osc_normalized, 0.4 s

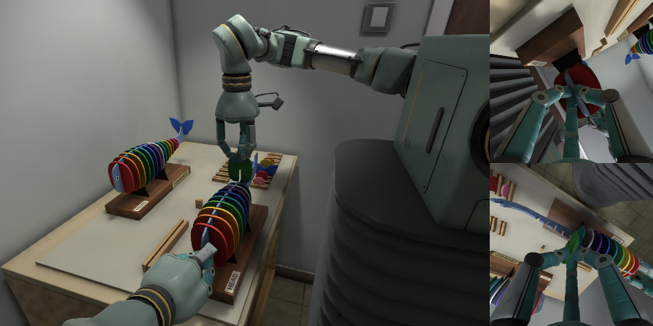R 421 -85 224, -3 -1 -100, 1 100 -1, 0, tips 0 -11 146, 5 4 145, -5 3 145. L 414 124 115, -1 -93 -36, 100 -1 -1, 0, tips 0 11 145, 5 -3 145, -5 -2 145. Base. Camera 252 441 472, 25 -86 -43, -96 -29 1

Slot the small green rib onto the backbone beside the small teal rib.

[0.001, -0.001, -0.196, 0.000, 0.000, 0.000, 0.70, 0.000, 0.000, 0.000, 0.000, 0.000, 0.000, 0.000, 0.000, 0.000, 0.000, 0.000, 0.000, 0.000, 0.000, 0.000, 0.65, 0.000, 0.000, 0.000, 0.000, 0.000, 0.000, 0.000, 0.000, 0.000, 0.000, 0.000, 0.000]
